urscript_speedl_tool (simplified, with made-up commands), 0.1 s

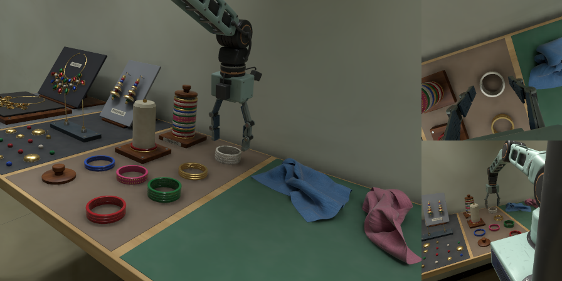R 82 293 846, 9 99 11, 79 0 -62, 89. Base. Camera 355, 3 34 94, 100 -9 0

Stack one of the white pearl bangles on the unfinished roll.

speedl(in_tool([-0.018, -0.005, 0.054, 0.00, 0.00, 0.00]), a=5)
rq_move(90)
set_base([0.000, 0.000, 0.00])
